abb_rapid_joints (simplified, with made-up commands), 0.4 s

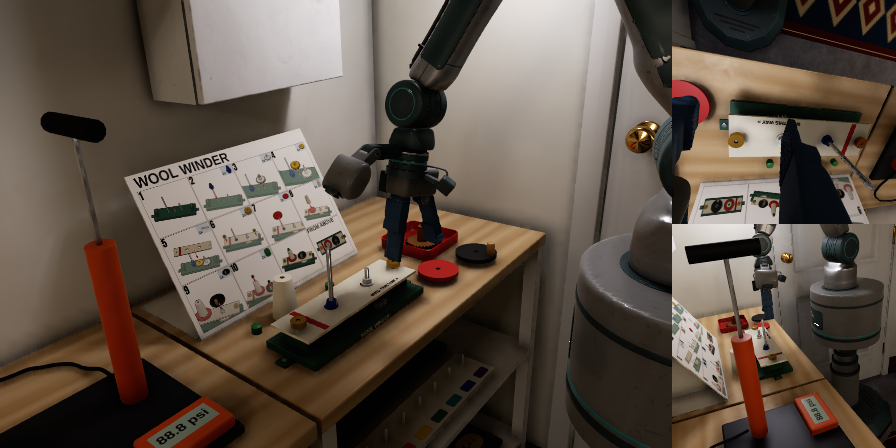R joints -21 21 129 23 27 5, 418 196 115, 3 20 -98, 8 98 20, 90. Torso joints 150. Base. Camera -129 870 517, 66 -65 -37, -71 -70 -6
MoveAbsJ [-21.0,20.8,128.6,23.3,26.7,5.1], v10, fine, tool0;
g_MoveTo 90.0;
Set_torso [150.3];
Set_base [0.0,0.0,0.0];

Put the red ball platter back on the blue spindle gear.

MoveAbsJ [-7.5,24.1,130.3,28.9,26.4,-20.3], v300, fine, tool0;
Set_base [0.1,0.0,0.0];
